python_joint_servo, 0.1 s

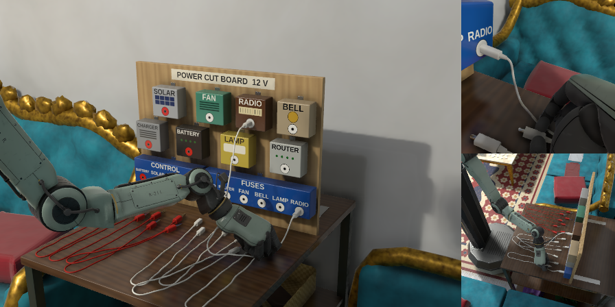R joints 22 23 67 -33 -59 84, 676 -331 0, 37 -3 -93, 0 -100 3, 0, tips 22 43 129, 24 69 131, 8 54 76, -14 51 68. Torso joints 645. Base. Camera -471 -949 694, 81 50 -31, 52 -85 -1
arm.servo_j([0.388, 0.396, 1.177, -0.570, -1.037, 1.464])
arm.gripper.move(0.000)
arm.move_thumb(0.022, 0.043, 0.129)
arm.move_index(0.024, 0.069, 0.131)
arm.move_middle(0.008, 0.054, 0.076)
arm.move_ring(-0.014, 0.051, 0.068)
torso.move(0.645)
base.move(0.000, 0.000, 0.000)

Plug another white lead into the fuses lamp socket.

arm.servo_j([0.389, 0.382, 1.271, -0.548, -1.102, 1.422])
arm.move_thumb(0.023, 0.054, 0.124)
arm.move_index(0.026, 0.058, 0.125)
arm.move_ring(-0.014, 0.050, 0.068)
